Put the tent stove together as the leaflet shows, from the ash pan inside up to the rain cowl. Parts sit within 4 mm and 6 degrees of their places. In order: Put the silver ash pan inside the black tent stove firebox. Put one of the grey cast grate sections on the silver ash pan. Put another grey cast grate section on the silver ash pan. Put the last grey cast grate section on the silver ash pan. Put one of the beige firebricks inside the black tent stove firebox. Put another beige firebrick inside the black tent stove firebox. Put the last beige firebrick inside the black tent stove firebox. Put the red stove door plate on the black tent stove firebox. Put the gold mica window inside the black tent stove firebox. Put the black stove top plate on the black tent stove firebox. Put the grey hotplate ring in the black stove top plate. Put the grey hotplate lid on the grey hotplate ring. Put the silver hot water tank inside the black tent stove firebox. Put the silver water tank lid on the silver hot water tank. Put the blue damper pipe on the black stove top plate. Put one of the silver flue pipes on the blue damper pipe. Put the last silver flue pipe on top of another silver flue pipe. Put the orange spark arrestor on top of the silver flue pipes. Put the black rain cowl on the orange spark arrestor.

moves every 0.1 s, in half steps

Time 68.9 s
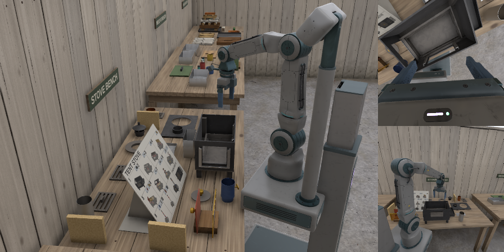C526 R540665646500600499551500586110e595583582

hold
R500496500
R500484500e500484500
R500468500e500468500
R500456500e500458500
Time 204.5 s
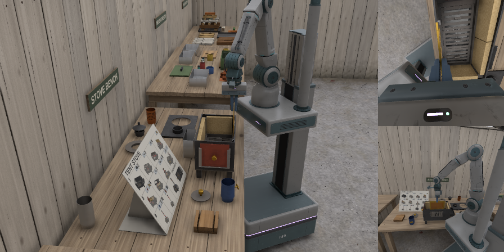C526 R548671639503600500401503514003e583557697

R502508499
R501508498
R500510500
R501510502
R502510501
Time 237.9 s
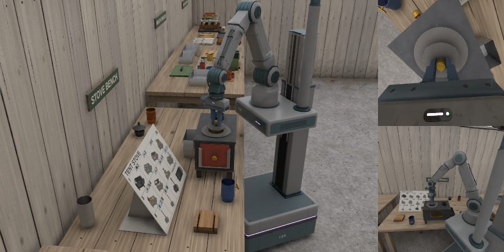C526 R527684629501600501421500561021e566566679

hold
hold
hold
R498502499
R498506499500502500500
R498510499
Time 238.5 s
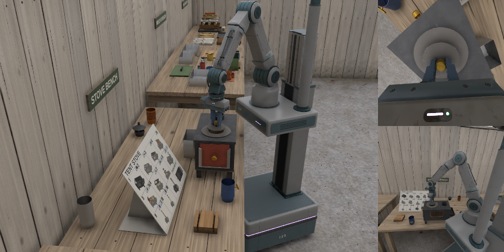C526 R527685628501600501421500562021e566566679

R500510500
R500508500
R500508500
R500508500
R502510501
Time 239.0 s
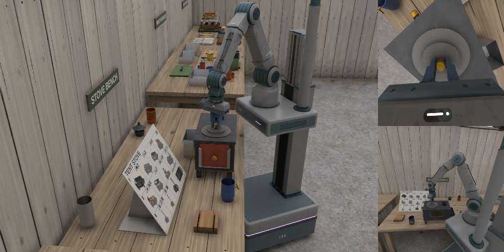C526 R527688628501600501421500562021e564567677

R501506502
hold
R500498500 B500500500
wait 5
R500500500500500500511
hold
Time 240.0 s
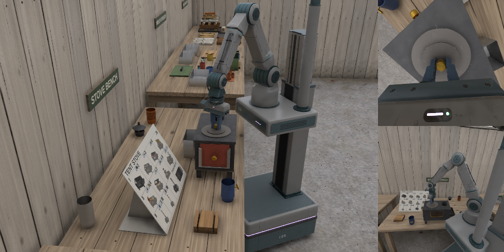C526 R527689628501600501421500562021e564568677

hold
hold
R501498502
R499496502
R500486500
R500466500
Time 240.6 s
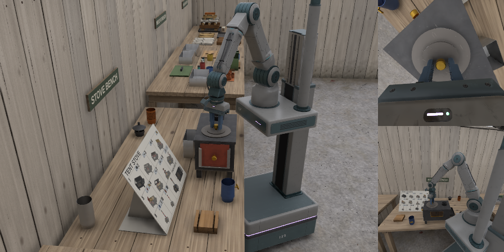C526 R527688628501600501421500562032e564567678

R497452505501498498500
R488450515503496497500
R473460530507492496500
R456478555515484491500
R441496575523478485494
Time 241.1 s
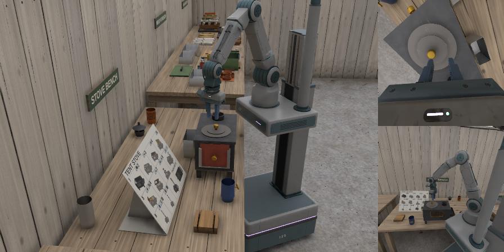C526 R522677635504600507417500556032e566565683

R434510584529472483500
R432518585533468484500
R434522586535468485500
R434530584535468486500
R433542580534470490500
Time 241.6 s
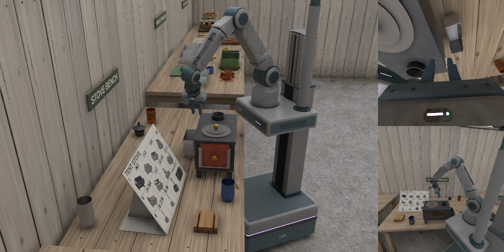C526 R504682658513592537405501531026e550574679

R439556575531474494500
R446574564524478496500
R458588551517484498500
R470594534510492501500
R483586518504496501500
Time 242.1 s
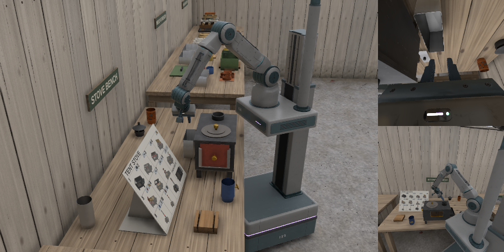C526 R491702674509582557401501515026e536589672

R492568508
R497546503
R500522500
hold
hold
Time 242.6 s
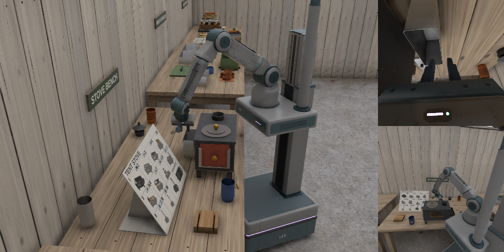C526 R490713675509582557401501514026e531596669

hold
R499516498
R497534497
R497540497
R498534499
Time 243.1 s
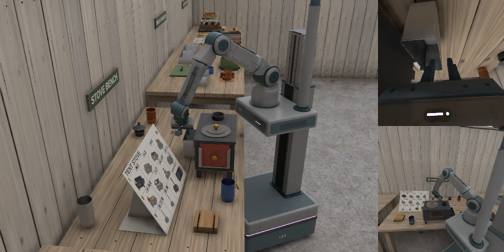C526 R490718674509582557401501514026e529600668

R502526501
R500518500500500500484
R500508500
R500502500
hold
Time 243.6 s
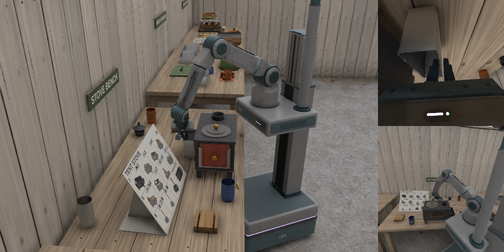C526 R490722674509582557401501514010e528603667

R500500500500500500490
hold
R499496502
R499478504
R499454512500502500500
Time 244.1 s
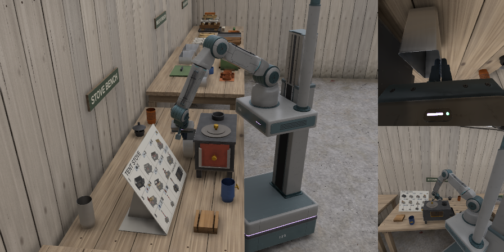C526 R490721675509582557401501514003e528601667

R497436536500510500500
R496428563501518498500
R496426584501526496500
R503426590501534496500
R512430588501544496500
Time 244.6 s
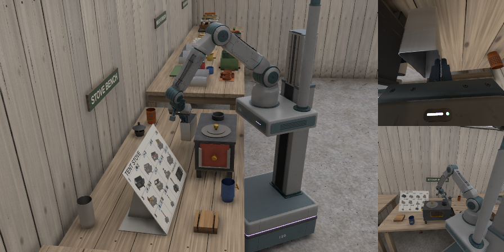C526 R489703691521582554405502532003e531589680

R518432581502550494500
R527434571500554494500
R534436559500558494500
R544440545500560494500
R551442532498562493500
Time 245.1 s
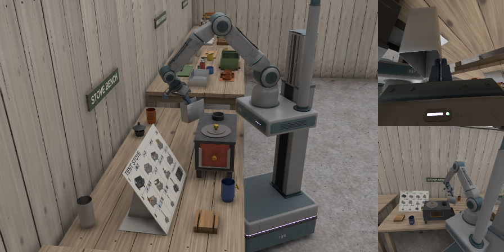C526 R498686709548580535434507575003e535581695

R561442520497562495500
R568442508497562495500
R576446493495560495500
R583450483495556495500
R593458469495552497500
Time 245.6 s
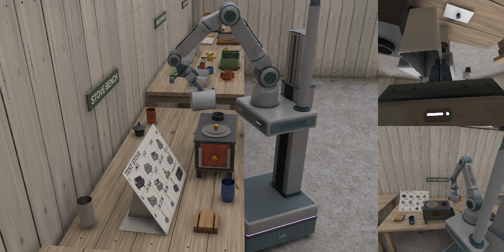C526 R517672709562578500485512598003e548570704

R598466460497546497500
R588486457497534497500
R572508461497522497500
R546538475499512498500
R522562487
